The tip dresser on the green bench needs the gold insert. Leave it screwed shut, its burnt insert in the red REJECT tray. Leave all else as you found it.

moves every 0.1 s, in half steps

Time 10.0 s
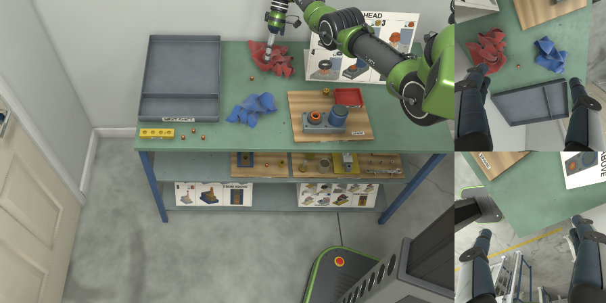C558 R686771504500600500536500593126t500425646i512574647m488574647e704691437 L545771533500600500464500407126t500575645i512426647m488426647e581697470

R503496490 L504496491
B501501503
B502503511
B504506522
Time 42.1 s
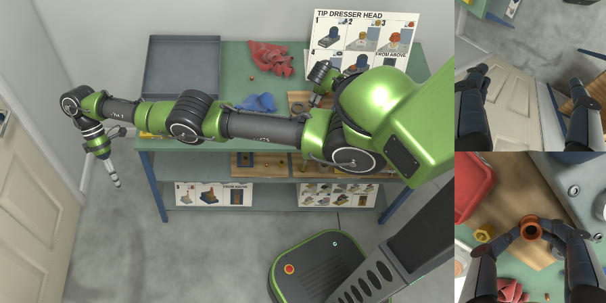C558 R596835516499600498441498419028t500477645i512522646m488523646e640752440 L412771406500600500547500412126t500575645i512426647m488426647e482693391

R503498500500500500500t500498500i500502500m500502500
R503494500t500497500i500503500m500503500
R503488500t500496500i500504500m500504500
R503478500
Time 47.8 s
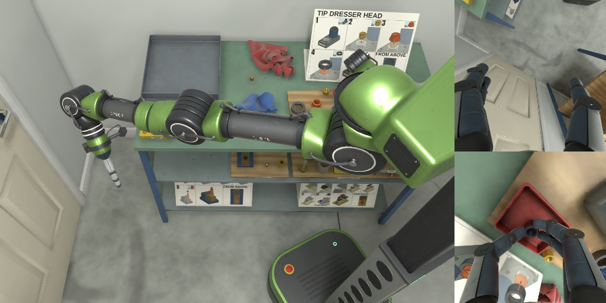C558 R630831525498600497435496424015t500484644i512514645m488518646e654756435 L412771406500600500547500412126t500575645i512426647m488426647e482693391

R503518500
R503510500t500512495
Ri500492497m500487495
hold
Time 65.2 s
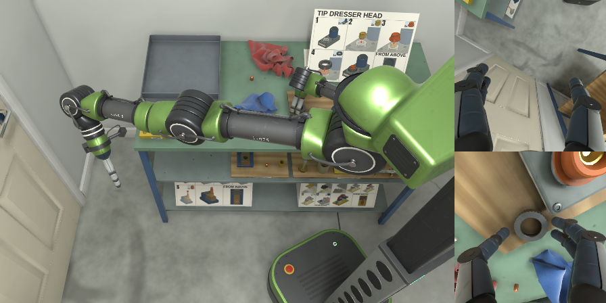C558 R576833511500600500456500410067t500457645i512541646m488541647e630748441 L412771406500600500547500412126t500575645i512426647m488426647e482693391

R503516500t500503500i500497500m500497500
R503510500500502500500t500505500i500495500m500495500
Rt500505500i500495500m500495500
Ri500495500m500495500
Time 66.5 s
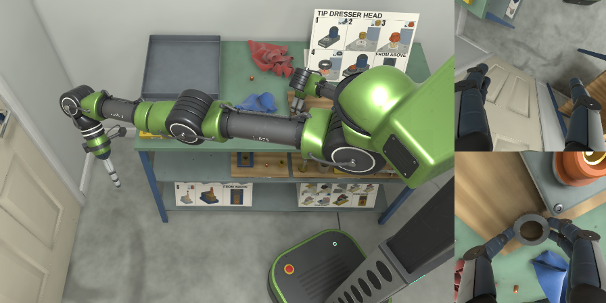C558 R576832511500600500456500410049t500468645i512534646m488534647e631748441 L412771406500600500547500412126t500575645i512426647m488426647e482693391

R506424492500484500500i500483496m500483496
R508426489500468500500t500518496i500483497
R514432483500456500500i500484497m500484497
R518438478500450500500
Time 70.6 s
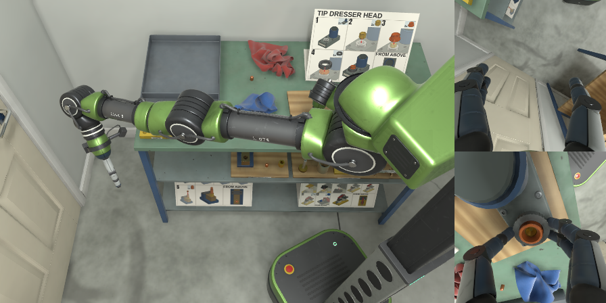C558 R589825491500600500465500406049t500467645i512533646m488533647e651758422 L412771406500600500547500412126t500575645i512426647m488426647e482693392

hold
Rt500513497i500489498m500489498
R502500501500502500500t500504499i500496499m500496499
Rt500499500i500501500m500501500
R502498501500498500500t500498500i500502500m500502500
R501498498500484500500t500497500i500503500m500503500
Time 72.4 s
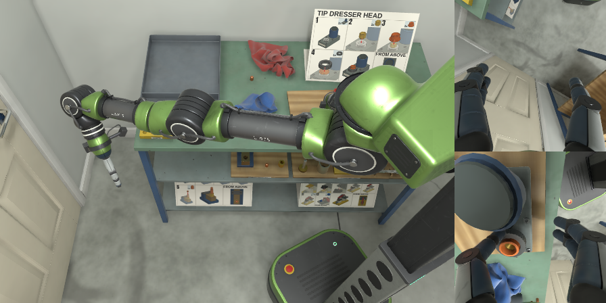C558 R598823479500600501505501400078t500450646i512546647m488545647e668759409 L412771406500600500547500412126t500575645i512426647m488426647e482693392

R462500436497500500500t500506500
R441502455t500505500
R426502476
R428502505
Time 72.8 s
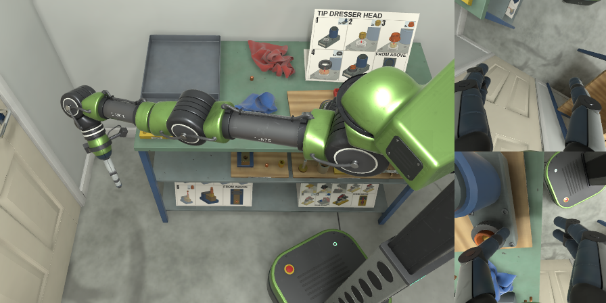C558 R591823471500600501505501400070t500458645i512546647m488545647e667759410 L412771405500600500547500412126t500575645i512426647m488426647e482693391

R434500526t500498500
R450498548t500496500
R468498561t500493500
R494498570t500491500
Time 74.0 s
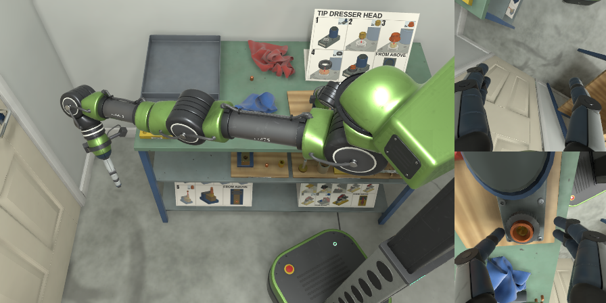C558 R589823487500600500505500400079t500450645i512546647m488545647e658759417 L412771405500600500547500412126t500575645i512426647m488426647e482693392

hold
R504500501
Rt500503501
R516500494
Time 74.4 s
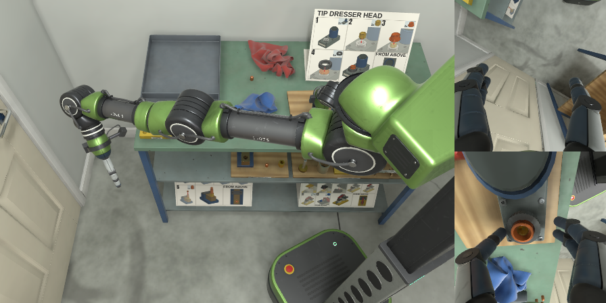C558 R589823487500600500505500400076t500452645i512546647m488545647e658759417 L412771406500600500547500412126t500575645i512426647m488426647e482693392

R535500489
R552500476t500503500
R556500459
R544500443
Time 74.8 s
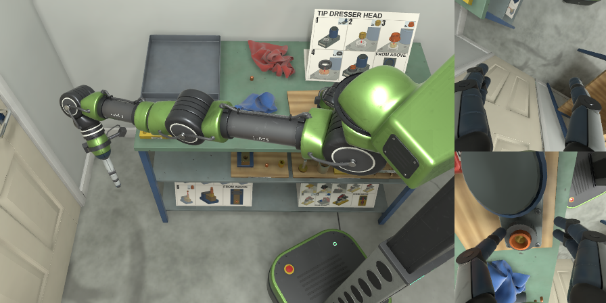C558 R593823486500600500505500400077t500451646i512546647m488545647e663759413 L412771406500600500547500412126t500575645i512426647m488426647e482693391

R526500430t500506500
R500502428
R475502432t500506500
R453502446t500505500
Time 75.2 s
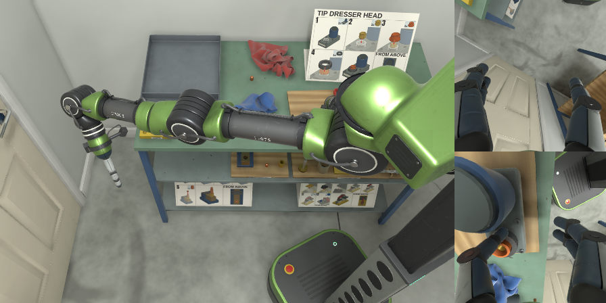C558 R597823475500600500504500400073t500455645i512546647m488545647e669759409 L412771405500600500547500412126t500575645i512426647m488426647e482693392

R434502465
R428502490t500499500
R431500514t500497500
R443498535t500496500
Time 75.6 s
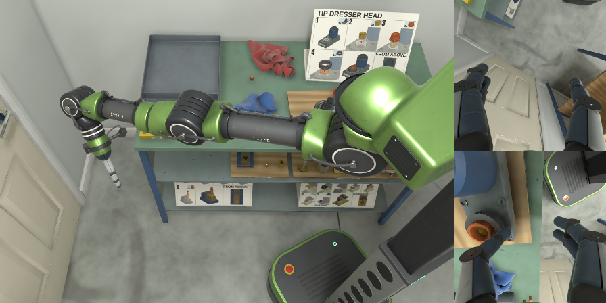C558 R587824471501600500505500400068t500460645i512546647m488545647e663759412 L412771405500600500547500412126t500575645i512426647m488426647e482693391

R459498554t500493500
R481498568t500491500
R506498573t500489500
R532500568t500488500
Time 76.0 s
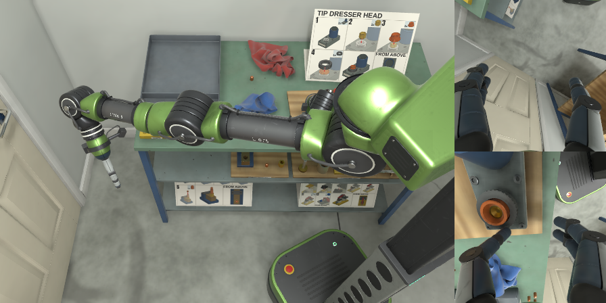C558 R581823480500600500506500400071t500457645i512546647m488545647e656759417 L411772405500600500547500412126t500575645i512426647m488426647e482693391

R556502553t500490500
R568502532
R575500509t500499500
R569500483t500501500
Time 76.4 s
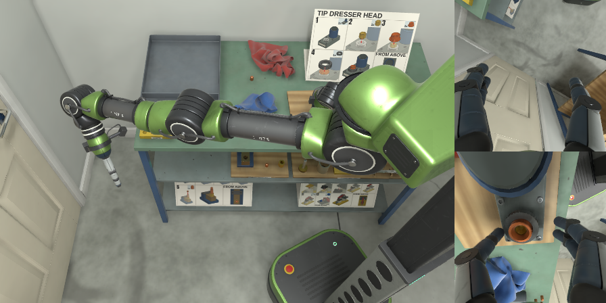C558 R590824487500600499505499400080t500448645i512546647m488545647e659759416 L412771406500600500547500412126t500575645i512426647m488426647e482693392

R561498463t500505500
R544498446
R524500433t500506500
R500502431
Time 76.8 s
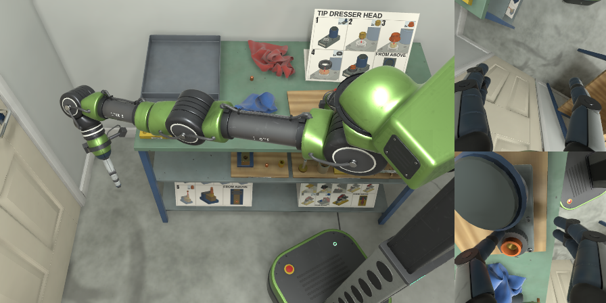C558 R597823480500600500505500400079t500449645i512546647m488545647e667759410 L412771405500600500547500412126t500575645i512426647m488426647e482693392

R476502434t500507501
R453502446
R431502465t500505501
R425502491t500501500
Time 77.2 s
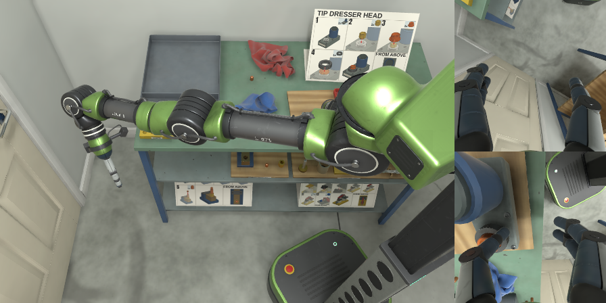C558 R593823471500600501504501400071t500458646i512546647m488545647e668759410 L413771405500600500547500412126t500575645i512426647m488426647e482693392

R428502515t500498500
R441500537t500497500
R457498556t500494500
R481498568t500492500
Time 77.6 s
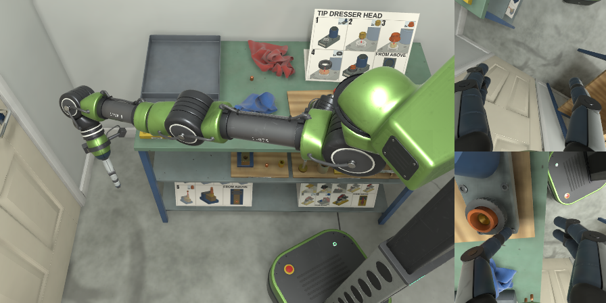C558 R582824474500600500505500400067t500461646i512546647m488545647e659759415 L411772405500600500547500412126t500575645i512426647m488426647e482693391

R506498573t500490500
R532500568t500489500
R555502554t500490500
R557502537
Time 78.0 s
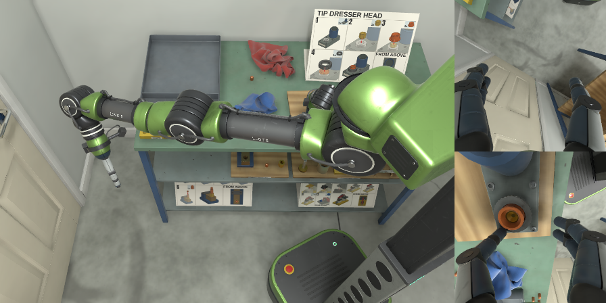C558 R583823484500600500506500400077t500452646i512546647m488545647e656759418 L411772406501600500547500412126t500575645i512426647m488426647e482693392

R542500518
Rt500502500
Rt500504500
Rt500505500
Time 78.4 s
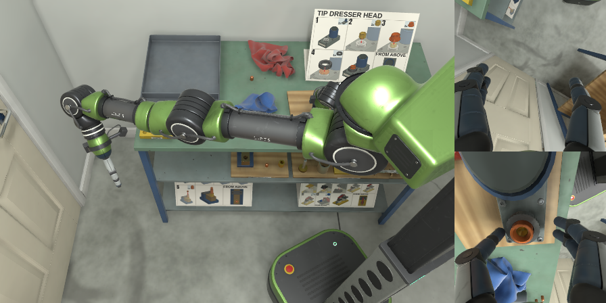C558 R589824487500600500505500400078t500450646i512546647m488545647e658759417 L412771406500600500547500412126t500575645i512426647m488426647e482693392

hold
hold
Rt500503500
R507500497
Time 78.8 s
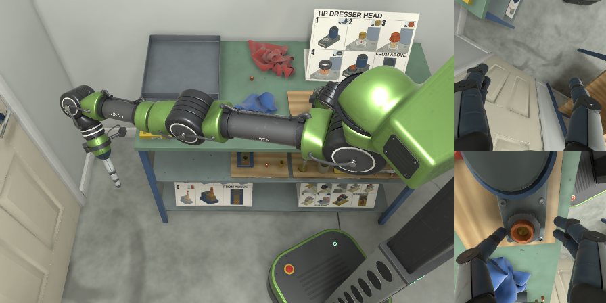C558 R589824487500600500505500400076t500452646i512546647m488545647e658759417 L412771406500600500547500412126t500575645i512426647m488426647e482693392

R525500493
R542500486t500503500
R553500471
R550502457
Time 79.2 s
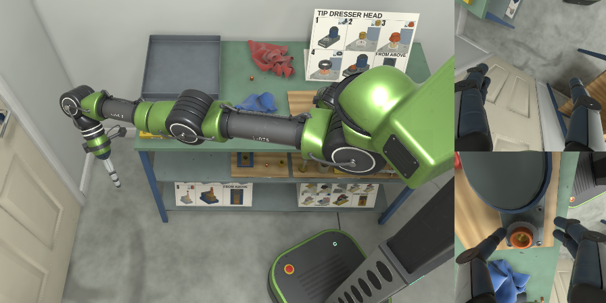C558 R593823486500600500505500400077t500452645i512546647m488545647e661759414 L412771406500600500547500412126t500575645i512426647m488426647e482693391

R538502444t500504500
R522502435t500505500
R499502433
R484502439t500505500
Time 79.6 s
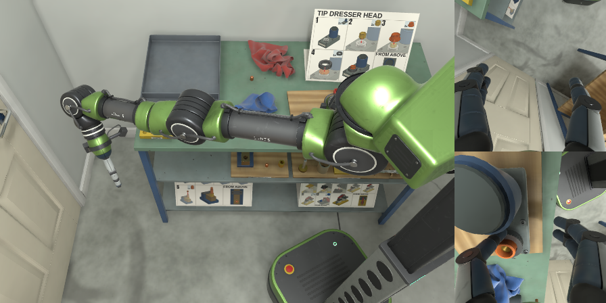C558 R598824479500600500505500400076t500452645i512546647m488545647e668759409 L412771406500600500547500412126t500575645i512426647m488426647e482693392

R499500470t500504500
R519500504
R530498541t500501500
R522498565t500498500
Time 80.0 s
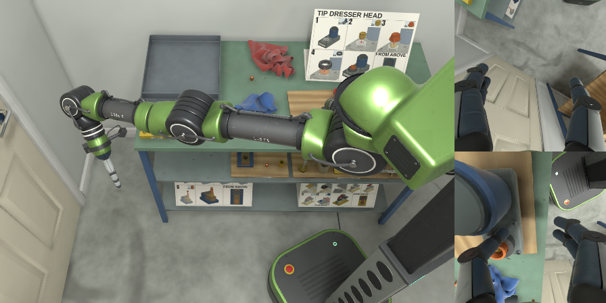C558 R598824475500600500505500400072t500456645i512546647m488545647e670759408 L412771405500600500547500412126t500575645i512426647m488426647e482693391

R497498576t500497500
R475500573502496501500t500503500i500496500m500496500
R458502558502482501500i500495500m500495500
R451504541502464501500i500495500
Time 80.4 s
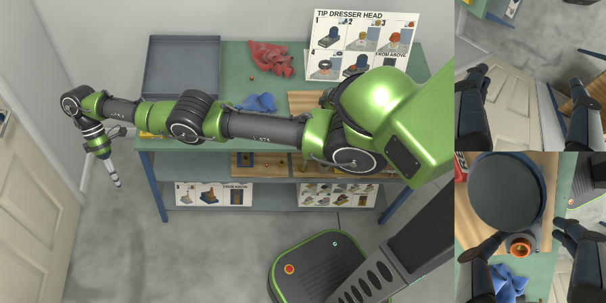C558 R597824486500600500506500400070t500456645i512544647m488544647e663759413 L412771406500600500547500412126t500575645i512426647m488426647e482693392

R454506526502454501500t500506500i500495500m500496500
R463506517502454501500t500501500i500498500m500499500
R476504510502454501500
R488502506502456501500i500496500m500496500
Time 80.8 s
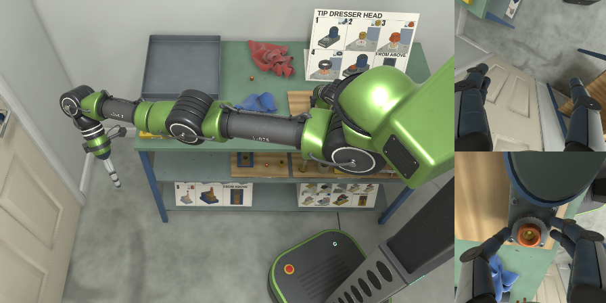C558 R590825491500600500531500405062t500460645i512540647m488540647e659759416 L412771406500600500547500412126t500575645i512426647m488426647e482693392

R496502502500466500500t500500501i500495500m500495500
Rt500501500i500495500m500495500
Rt500501500i500495500m500495500
R503500500500502500500i500495500m500495500
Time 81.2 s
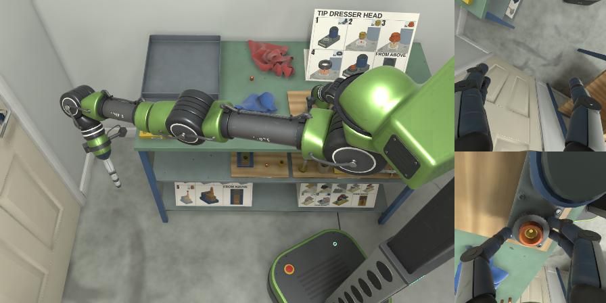C558 R589825491500600500544500410058t500461646i512535647m488536647e660759416 L412771405500600500547500412126t500575645i512426647m488426647e482693392

R503500500500538500500t500506499i500496499m500496499
R503500500500578500500t500515497i500490498m500489498
R502500501502616501500t500523494i500483496m500483496
R502498501502636501500t500522494i500483496m500481496
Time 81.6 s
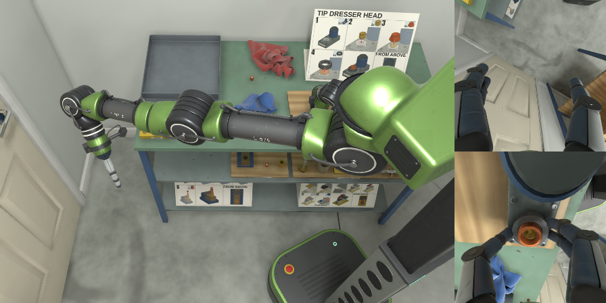C558 R589826491500600499516499401050t500465644i512532646m488533646e657759418 L412771405500600500547500412126t500575645i512426647m488426647e482693392

R502496501504618501500t500524493i500480495m500479495
R500496503503578500500t500523495i500481496m500480496
Rt500522495i500482496
R494496505t500520496i500485497
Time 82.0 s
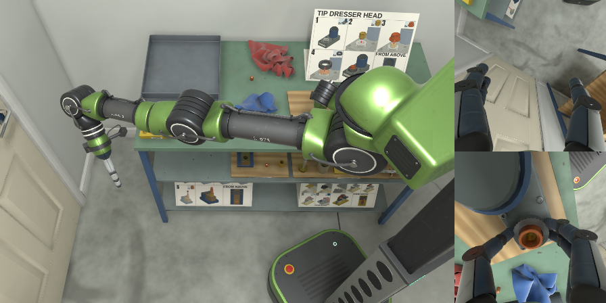C558 R590826490500600499468499405048t500467644i512529646m488534647e652758421 L412771405500600500547500412126t500575645i512426647m488426647e482693392

Rt500518496i500487497m500480495
Rt500517496i500489498m500482496
Rt500515497i500490498m500484497
Rt500507499i500496499m500493499
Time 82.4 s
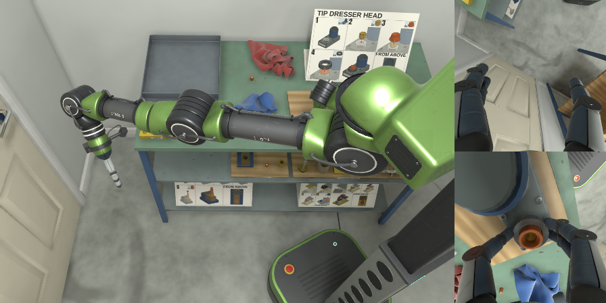C558 R590826490501600499466500406048t500466645i512529646m488534647e651758422 L412771405500600500547500412126t500575645i512426647m488426647e482693392

Rt500499500i500500499m500501500
R495496504t500498500i500502500m500502500
Rt500500499i500499500m500500501
R499492502t500499500i500499500m500501500
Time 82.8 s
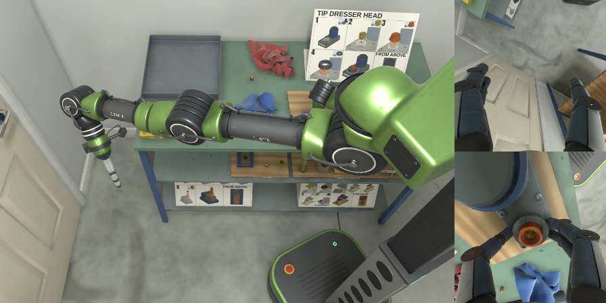C558 R589826491500600500465500406053t500464644i512533646m488536647e651758422 L412771405500600500547500412126t500575645i512426647m488426647e482693391

R500486500t500497500i500502500m500504500
R503472500t500488501i500514500m500510500
R503456500i500515500m500509500
R503434500t500493501i500511500
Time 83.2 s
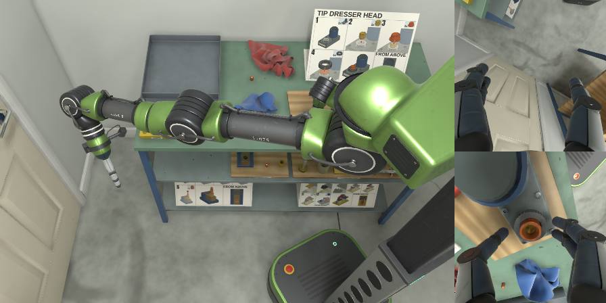C558 R589821491500600500465500406074t500454645i512545647m488544647e651758422 L412771406500600500547500412126t500575645i512426647m488426647e482693392

R503412500i500503500
R503402500i500499500
R503400500
R503414500
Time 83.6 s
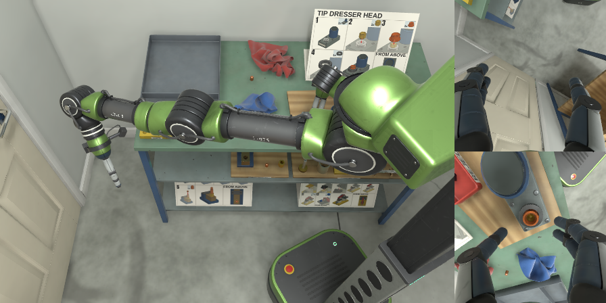C558 R589807491500600500465500407075t500453646i512546647m488545647e651758422 L412771406500600500547500412126t500575645i512426647m488426647e482693392

R503432500
R503456500
hold
R503488500
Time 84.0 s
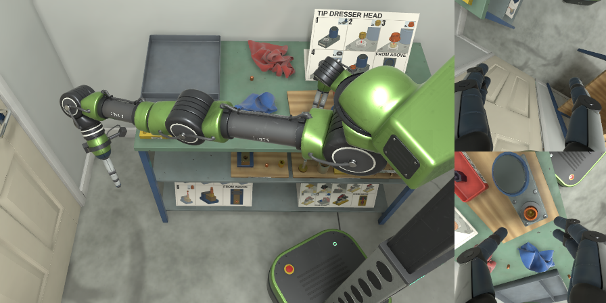C558 R589800491500600500465500407075t500453646i512546647m488545647e651758422 L412771406500600500547500412126t500575645i512426647m488426647e482693392

hold
hold
hold
hold
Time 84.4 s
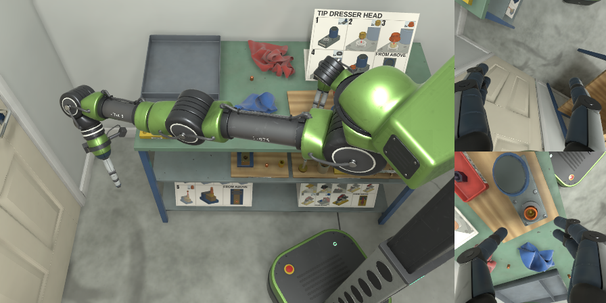C558 R589799491500600500464500407075t500453646i512546647m488545647e651758422 L412771406500600500547500412126t500575645i512426647m488426647e482693392

R503500500
hold
hold
hold
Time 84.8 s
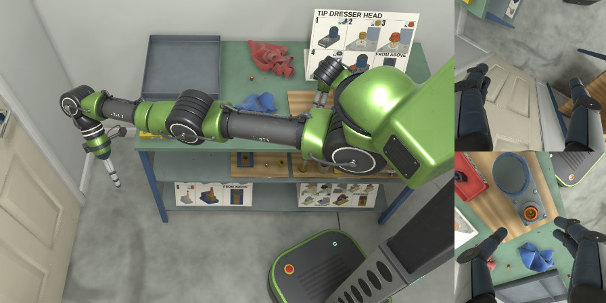C558 R589800491500600500465500407075t500453646i512546647m488545647e650758422 L412771406500600500547500412126t500575645i512426647m488426647e482693392

done
